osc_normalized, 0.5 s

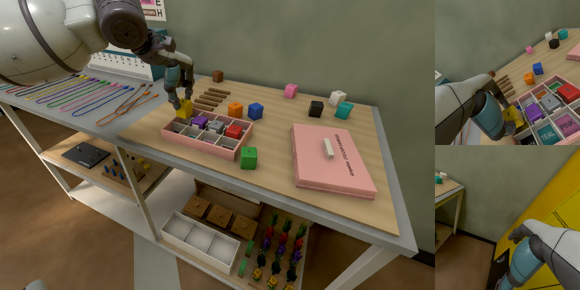R 635 -538 248, 0 0 -100, 100 0 0, 119, tips 21 -14 152, 30 130 154, 6 130 155. L 594 482 114, 4 1 -100, -97 -25 -5, 20, tips 21 -30 153, 23 -84 154, 9 -56 78. Base. Head 40 39. Camera 247 55 378, 59 50 -63, 64 -77 0

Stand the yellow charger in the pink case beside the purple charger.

[0.000, 0.000, 0.000, 0.000, 0.000, 0.000, -1.00, 0.000, 0.000, 0.000, 0.000, 0.000, 0.000, 0.000, 0.000, 0.000, -0.009, 0.013, -0.080, 0.010, 0.010, 0.026, 0.92, 0.000, 0.000, 0.000, 0.000, 0.000, 0.000, 0.000, 0.000, 0.000, 0.000, 0.000, 0.000, 0.000, 0.000]
